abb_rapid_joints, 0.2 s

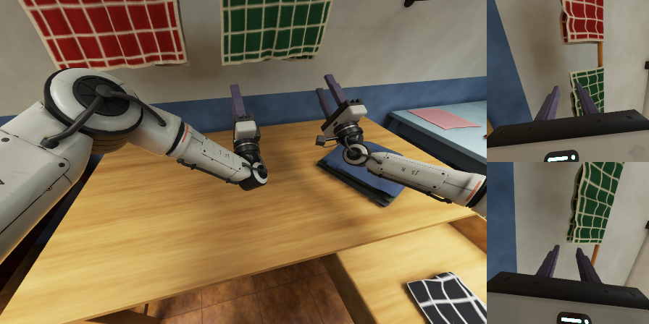R joints 71 51 -87 86 -71 -45 57, 725 -271 1115, 88 18 44, -43 -9 90, 43. L joints 103 -7 -136 83 4 -105 42, 655 26 1106, 88 19 45, -44 -9 90, 43. Torso joints 312. Base. Head 0 42. Camera 154 0 1287, 74 0 -67, 0 -100 0
T_ROB_R: MoveAbsJ [71.3,51.3,-87.1,85.7,-70.5,-45.1,56.7], vmax, fine, tool0;
T_ROB_R: g_MoveTo 43.1;
T_ROB_L: MoveAbsJ [103.4,-7.3,-136.3,83.1,3.7,-105.4,42.0], vmax, fine, tool0;
T_ROB_L: g_MoveTo 43.0;
Set_torso [311.5];
Set_base [0.0,0.0,0.0];
Set_head [-0.1,42.1];

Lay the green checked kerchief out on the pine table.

T_ROB_R: MoveAbsJ [71.6,42.7,-87.0,72.0,-80.2,-50.3,66.5], vmax, fine, tool0;
T_ROB_L: MoveAbsJ [98.5,-6.5,-136.5,73.0,-6.3,-103.2,40.7], vmax, fine, tool0;
Set_torso [310.0];
